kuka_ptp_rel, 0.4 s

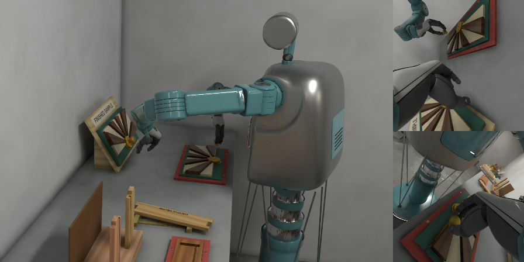R joints 49 32 -47 104 87 -95 -68, 385 -116 846, 0 0 -100, -56 83 0, 23, tips 15 27 124, 24 64 125, 6 65 125. L joints 98 55 -111 96 117 -33 -91, 542 220 863, 48 -2 -88, 19 98 8, 26, tips 15 -18 124, 15 -75 126, 7 -44 74. Torso joints 272. Base. Camera -404 1533 1529, 45 -83 -34, -86 -50 7

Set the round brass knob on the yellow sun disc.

R: PTP_REL {A1 3.91, A2 -9.00, A3 -6.37, A4 -3.73, A5 -0.06, A6 -5.07, A7 -6.56}
R: GRIP(8.1)
